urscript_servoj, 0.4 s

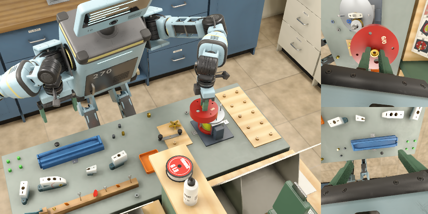R joints 145 66 -83 117 -63 114 -123, 374 -333 288, 0 -1 -100, -1 -100 1, 110. L joints 138 31 -100 78 -72 95 -65, 573 197 222, 1 -1 -100, 93 -36 1, 20. Torso joints 413. Base. Camera 1527 -538 1424, -61 34 -71, 50 86 -2
servoj([2.5243, 1.1604, -1.4439, 2.0348, -1.1061, 1.9982, -2.1474]) # right
rq_move(0) # right
servoj([2.4146, 0.5466, -1.7391, 1.3679, -1.2513, 1.6651, -1.1341]) # left
rq_move(208) # left
set_torso([0.413])
set_base([0.000, 0.000, 0.0000])

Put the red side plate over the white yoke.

servoj([2.5254, 1.1601, -1.4434, 2.0337, -1.1061, 1.9995, -2.1479]) # right
servoj([2.4520, 0.7831, -1.7299, 1.5817, -1.2634, 1.7080, -1.3085]) # left
rq_move(255) # left
set_base([0.000, 0.000, -0.0001])
